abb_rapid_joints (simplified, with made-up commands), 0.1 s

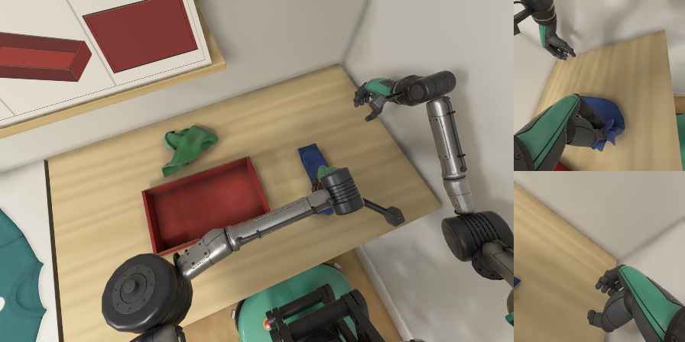R joints 32 27 1 92 24 -82 3, 587 -360 85, -3 0 -100, 100 -7 -3, 42, tips 15 19 124, 21 75 126, 4 76 125, -13 76 121, -28 77 109. L joints 80 12 -87 103 57 -74 41, 384 -128 85, -14 17 -98, -62 75 22, 0, tips 14 -37 126, 20 -51 126, 4 -52 126, -13 -47 121, -28 -49 109. Torso joints 239. Base. Camera 300 103 676, 35 -14 -93, -38 -93 0
T_ROB_R: MoveAbsJ [32.5,26.7,1.4,92.4,24.2,-82.5,3.0], v10, fine, tool0;
T_ROB_R: g_MoveTo 41.9;
T_ROB_R: Set_thumb [14.8,18.5,124.0];
T_ROB_R: Set_index [21.2,75.2,125.7];
T_ROB_R: Set_middle [3.8,75.6,125.1];
T_ROB_R: Set_ring [-12.8,76.3,121.2];
T_ROB_R: Set_little [-27.7,77.5,109.1];
T_ROB_L: MoveAbsJ [79.9,12.4,-87.1,102.7,57.4,-74.1,41.0], v10, fine, tool0;
T_ROB_L: g_MoveTo 0.0;
T_ROB_L: Set_thumb [13.5,-37.0,125.8];
T_ROB_L: Set_index [19.7,-51.3,125.8];
T_ROB_L: Set_middle [3.9,-51.7,126.1];
T_ROB_L: Set_ring [-12.8,-46.8,121.2];
T_ROB_L: Set_little [-27.6,-49.1,109.0];
Set_torso [239.5];
Set_base [0.0,0.0,0.0];

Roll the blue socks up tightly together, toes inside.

T_ROB_R: g_MoveTo 42.2;
T_ROB_R: Set_thumb [14.7,18.7,124.0];
T_ROB_R: Set_index [21.2,75.3,125.7];
T_ROB_R: Set_middle [3.8,76.1,125.3];
T_ROB_R: Set_little [-27.6,77.5,109.1];
T_ROB_L: MoveAbsJ [81.0,13.7,-85.2,106.2,55.8,-75.3,44.5], v150, fine, tool0;
T_ROB_L: Set_thumb [17.6,-66.6,114.2];
T_ROB_L: Set_index [19.4,-34.3,119.0];
T_ROB_L: Set_middle [4.6,-43.9,122.2];
T_ROB_L: Set_ring [-12.7,-46.6,121.1];
T_ROB_L: Set_little [-27.6,-48.8,108.7];
Set_base [0.0,-0.1,0.0];
